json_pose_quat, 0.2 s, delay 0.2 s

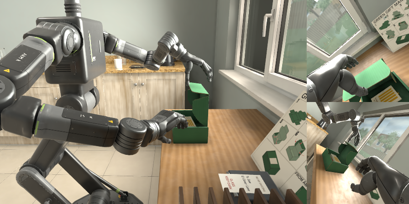R 388 -273 911, 38 55 -74, 43 61 67, 43, tips 15 17 124, 21 76 125, 4 76 126, -13 76 122, -28 78 109. L 517 40 1019, 17 0 -99, -99 1 -17, 82, tips 15 2 125, 21 -95 125, 4 -95 125, -12 -96 122, -28 -96 106. Base. Camera 373 -920 1216, -6 95 -29, 100 6 -3
{"right": {"position": [0.388, -0.273, 0.911], "rotation": [0.106, 0.285, 0.890, 0.341], "gripper": 0.043, "thumb": [0.015, 0.017, 0.124], "index": [0.021, 0.076, 0.125], "middle": [0.004, 0.076, 0.126], "ring": [-0.013, 0.076, 0.122], "little": [-0.028, 0.078, 0.109]}, "left": {"position": [0.517, 0.040, 1.019], "rotation": [0.061, -0.702, 0.707, -0.061], "gripper": 0.082, "thumb": [0.015, 0.002, 0.125], "index": [0.021, -0.095, 0.125], "middle": [0.004, -0.095, 0.125], "ring": [-0.012, -0.096, 0.122], "little": [-0.028, -0.096, 0.106]}, "base": [0.000, 0.000, 0.000]}

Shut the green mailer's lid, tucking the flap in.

{"right": {"thumb": [0.015, 0.017, 0.125], "little": [-0.027, 0.079, 0.109]}, "left": {"position": [0.514, 0.043, 0.991], "rotation": [0.061, -0.705, 0.704, -0.060], "index": [0.021, -0.095, 0.126], "ring": [-0.012, -0.096, 0.121], "little": [-0.028, -0.097, 0.107]}}
